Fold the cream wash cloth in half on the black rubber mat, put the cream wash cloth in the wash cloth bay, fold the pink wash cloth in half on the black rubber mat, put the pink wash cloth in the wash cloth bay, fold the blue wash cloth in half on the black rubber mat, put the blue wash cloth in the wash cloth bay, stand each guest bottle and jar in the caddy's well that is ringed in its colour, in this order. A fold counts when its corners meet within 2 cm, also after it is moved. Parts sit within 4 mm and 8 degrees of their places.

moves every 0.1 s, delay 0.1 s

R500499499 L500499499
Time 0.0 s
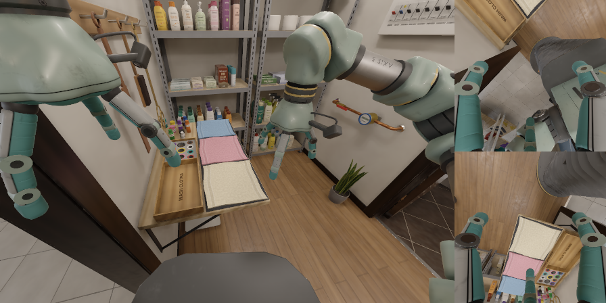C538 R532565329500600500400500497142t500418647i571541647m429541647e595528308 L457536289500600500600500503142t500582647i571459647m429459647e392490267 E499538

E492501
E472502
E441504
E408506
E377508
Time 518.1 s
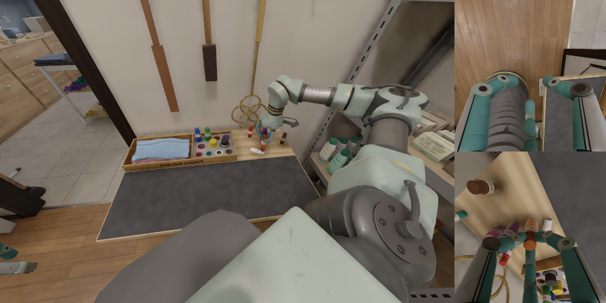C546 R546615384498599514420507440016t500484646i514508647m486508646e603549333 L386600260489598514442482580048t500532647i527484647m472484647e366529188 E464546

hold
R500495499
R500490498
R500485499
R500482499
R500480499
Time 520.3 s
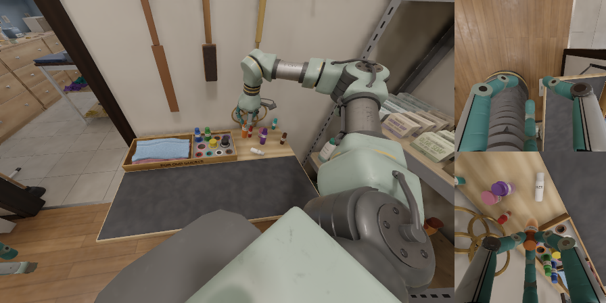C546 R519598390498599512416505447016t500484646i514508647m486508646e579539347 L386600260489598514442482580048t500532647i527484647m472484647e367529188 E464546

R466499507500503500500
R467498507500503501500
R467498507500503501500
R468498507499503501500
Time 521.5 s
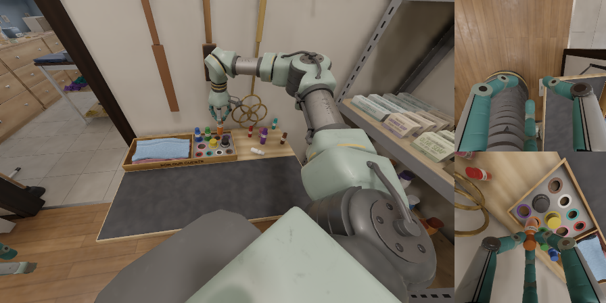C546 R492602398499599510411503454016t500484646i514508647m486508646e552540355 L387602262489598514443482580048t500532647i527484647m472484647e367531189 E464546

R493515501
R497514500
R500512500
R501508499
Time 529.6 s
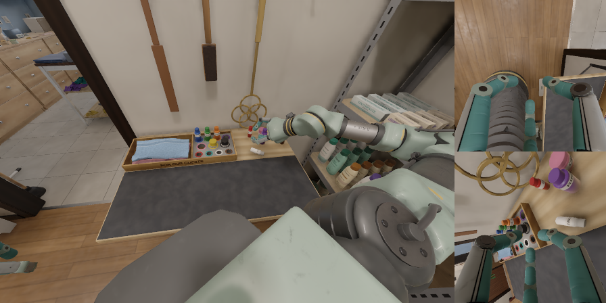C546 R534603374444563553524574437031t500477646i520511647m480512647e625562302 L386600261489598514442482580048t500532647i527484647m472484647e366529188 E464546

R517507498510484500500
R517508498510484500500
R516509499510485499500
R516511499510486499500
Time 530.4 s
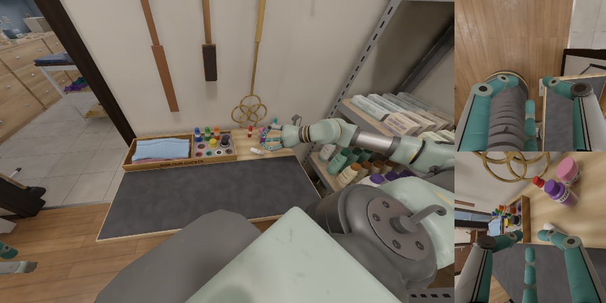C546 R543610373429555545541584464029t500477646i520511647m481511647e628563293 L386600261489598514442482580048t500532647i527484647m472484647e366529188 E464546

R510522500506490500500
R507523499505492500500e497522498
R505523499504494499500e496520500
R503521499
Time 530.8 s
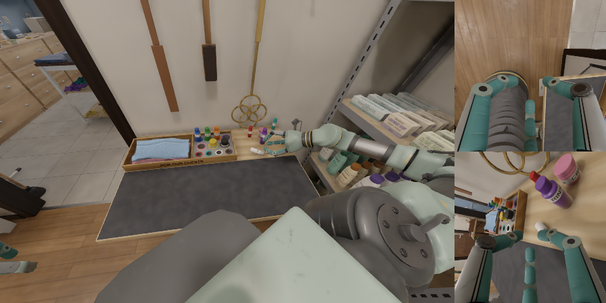C546 R546617373425552540545585474029t500477646i520511647m481511647e627570292 L386600261489598514442482580048t500532647i527484647m472484647e366529188 E464546

R502520499
R501517499
R501515499
R500509499
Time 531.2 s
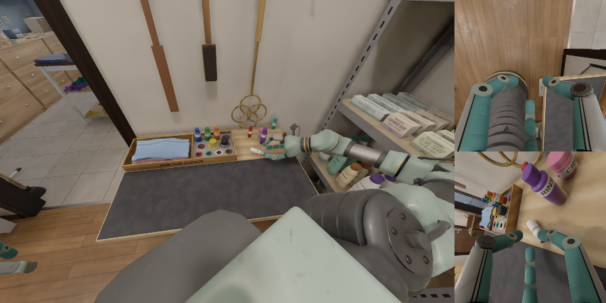C546 R547624373424552539546586476029t500478646i520511647m481511647e627574292 L386600261489598514442482580048t500532647i527484647m472484647e366529188 E464546

hold
hold
hold
hold
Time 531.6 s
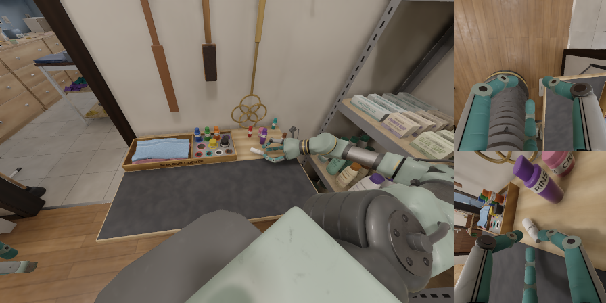C546 R547626373424552540546586476029t500478646i520511647m481511647e626574293 L386600261489598514442482580048t500532647i527484647m472484647e366529188 E464546

R499500499
R498501500
R497503501
R497505502
R496506503
R496506503
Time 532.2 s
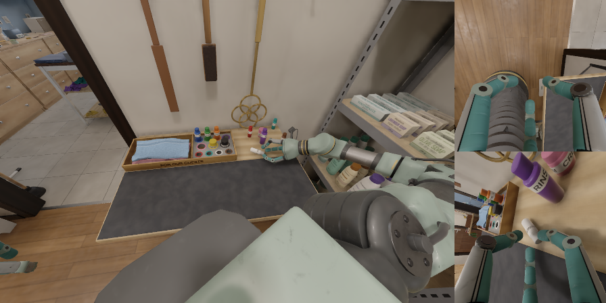C546 R546627374424552539546586476029t500478646i520511647m481511647e626575294 L386600261489598514442482580048t500532647i527484647m472484647e366529188 E464546

R495506503
R495506502
R496504502e497496510
R497503501e498489512
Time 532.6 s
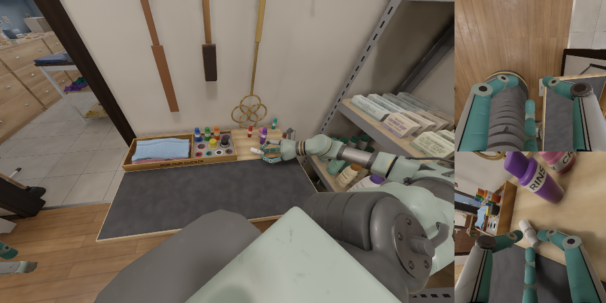C546 R544630375424552539546586476029t500478646i520511647m481511647e625576296 L386600261489598514442482580048t500532647i527484647m472484647e366529188 E464546

R498502501e499487511
Re499492508
Rm499501500
hold
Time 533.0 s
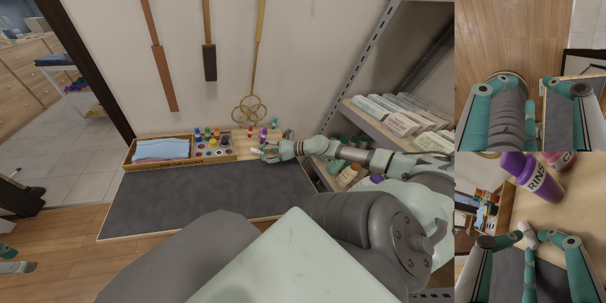C546 R544631376424552539546585476028t500478646i520511647m481510646e625573299 L386600261489598514442482580048t500532647i527484647m472484647e366529188 E464546

hold
Rm499503501
hold
Ri501501500m499504501
R499499500t500504500i496498500m503501501e499498503
Rm504499500e499498503
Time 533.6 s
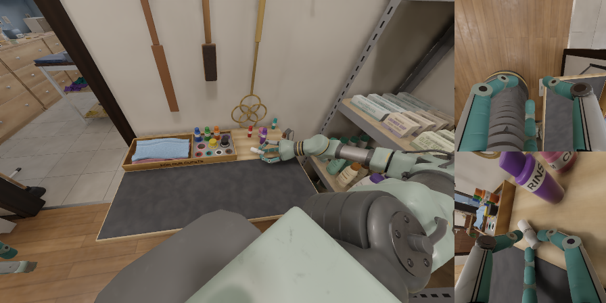C546 R542628371424552539546585476028t500478646i519511647m481510646e623569295 L385597254489598514442482579048t500532647i527484647m472484647e366526182 E464546

Rt500505500i495498500m504499500
Rt500505500i495497500m505498500 L500499499
Rt500504500i495497500m505498500
Rt500505500i500500499m501501500
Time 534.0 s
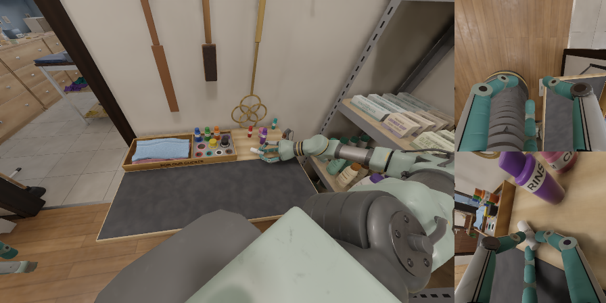C546 R544631376424552539546585476018t500484646i515508648m484508647e624572299 L386600261489598514442482580048t500532647i527484647m472484647e366529188 E464546

Rt500505500i500501499m500501499
Ri500501499
hold
Rt500502499i494497498m506497498
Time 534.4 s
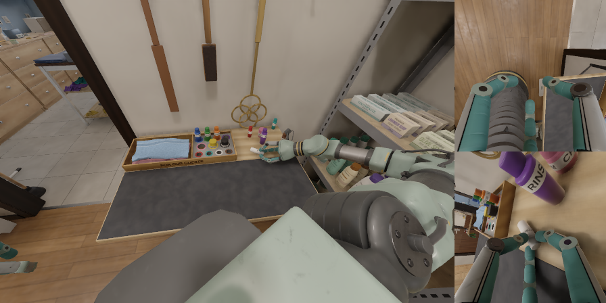C546 R544631376424552540546586476016t500488647i516509647m483509647e624572299 L386600261489598514442482580048t500532647i527484647m472484647e366529188 E464546

Rt500505497i490494496m511495496
Rt500507496i487493494m514493494
Rt500507496m512494494
hold
hold
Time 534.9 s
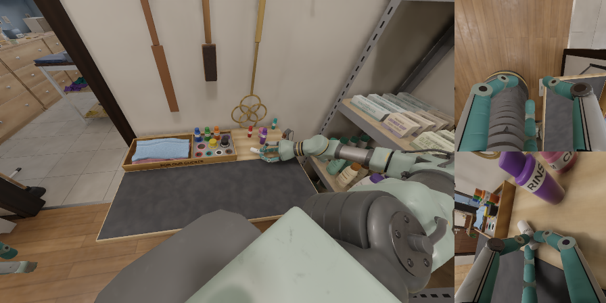C546 R544631376424552540546586476012t500491645i515507647m485507646e624572299 L386600261489598514442482580048t500532647i527484647m472484647e366529188 E464546

hold
R500497499500500499500m512496494
R500496500499500497500
R501493500498500495500
R500492500496500493500e498468517
R498490500495500491500
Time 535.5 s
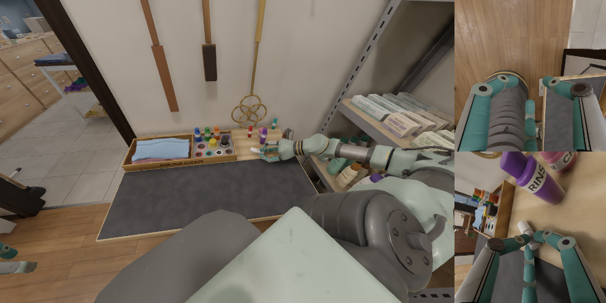C546 R544630376426555539549584475012t500491645i515507647m485507646e624567301 L386600261489598514442482580048t500532647i527484647m472484647e366529188 E464546

R496488500494499489500
R495487500494499488500
R495486500493499487500
R496487500493500487500t500504498
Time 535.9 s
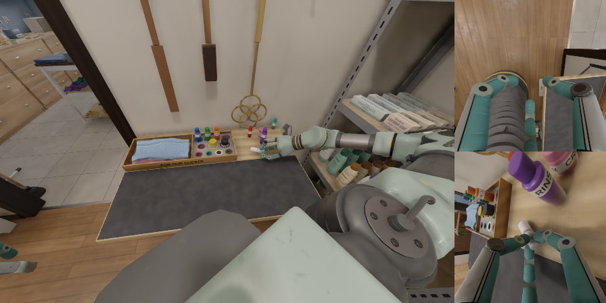C546 R543627376432565534558576470011t500491645i515507647m485507646e623557307 L386600261489598514442482580048t500532647i527484647m472484647e366529188 E464546

R496488501494501488500i488496494
R498490501495501490500
R498492501497501492500
R499494500498500495500
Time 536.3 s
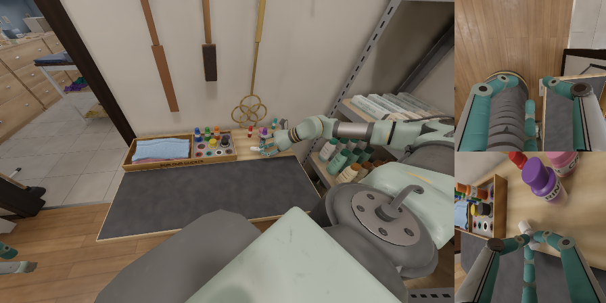C546 R542624377441575530567566465011t500491645i515507646m485506646e621555310 L386600261489598514442482580048t500532647i527484647m472484647e366529188 E464546

R500496500499500497500
hold
hold
R500498499
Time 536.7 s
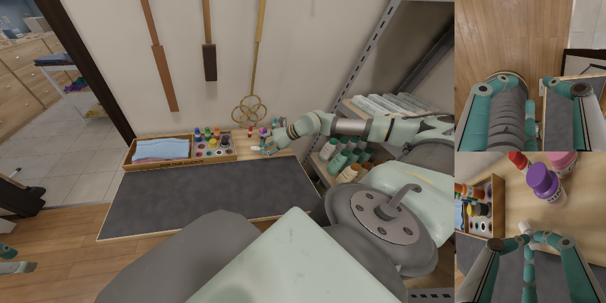C546 R542624377444578529569563464011t500491645i515507646m485506646e621555311 L386600261489598514442482580048t500532647i527484647m472484647e366529188 E464546

hold
R500496499m512497495
R500493499
R500489499i487496494
R500486499
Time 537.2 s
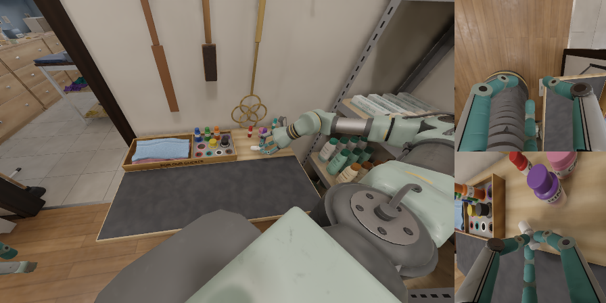C546 R542622377444578529569563464012t500491645i515507646m485507646e621554311 L386600261489598514442482580048t500532647i527484647m472484647e366529188 E464546

R500483498
R499481499500501500500m513496494
R498480498498503500500
R495480499497505500500
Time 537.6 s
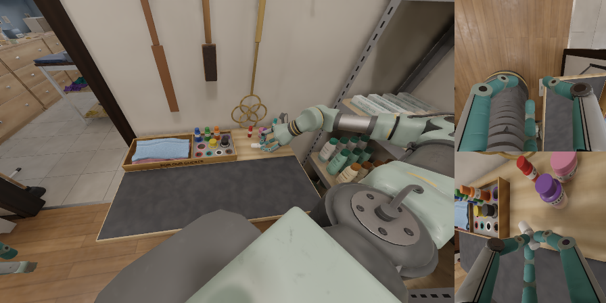C546 R542617377444578529569563463012t500491645i515507646m485507646e622554310 L386600261489598514442482580048t500532647i527484647m472484647e366529188 E464546

R493481499495507501500
R491483499493509501500
R490485499492511501500m513497494
R490487498491512500500
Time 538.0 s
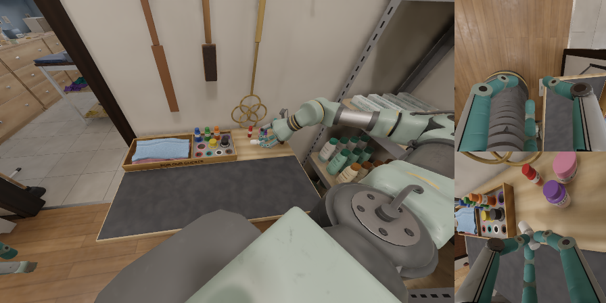C546 R540612377446579529565560453012t500491645i515507646m485507646e621554311 L386600261489598514442482580048t500532647i527484647m472484647e366529188 E464546

R489489498491513500500
R489491498491513500500i487497494
R488492499491513500500
R487494499490514500500
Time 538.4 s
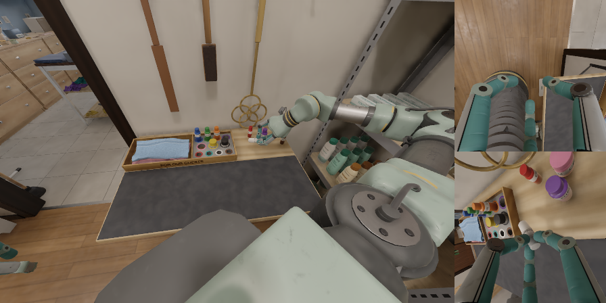C546 R537610377450582528557555439012t500491645i515507646m485507646e619553314 L386600261489598514442482580048t500532647i527484647m472484647e366529188 E464546

R486494498490514501500
R486495498490515501500
R487496498489516501500
R486497499489516500500
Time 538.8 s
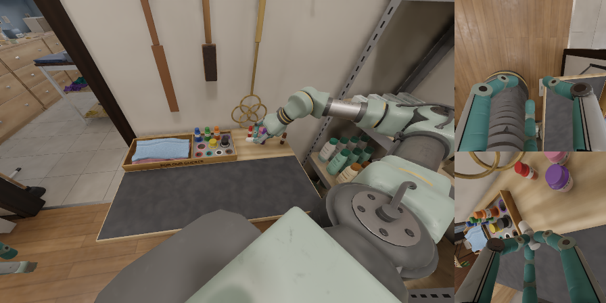C546 R532609376454585526546548425011t500491645i515507646m485507646e616553319 L386600261489598514442482580048t500532647i527484647m472484647e366529188 E464546

R486497499489516500500
R485497499489516500500
R485498498488517501500
R485498498488517501500t500503499
